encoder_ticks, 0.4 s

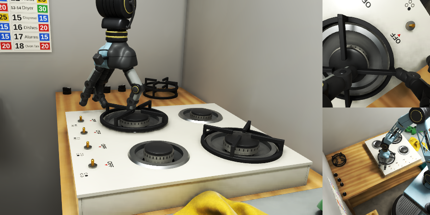R joints 12 31 17 128 -25 24 -90, 557 19 103, 0 -2 -100, -43 90 -2, 67, tips 0 -46 175, 30 100 175, 0 44 177, -30 100 175. Torso joints 588. Camera 110 -737 365, 60 74 -30, 78 -62 4
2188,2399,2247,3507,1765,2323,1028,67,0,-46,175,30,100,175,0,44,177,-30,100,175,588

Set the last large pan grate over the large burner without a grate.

2187,2403,2245,3508,1763,2318,1029,69,0,-47,175,30,99,175,0,46,177,-30,100,175,588
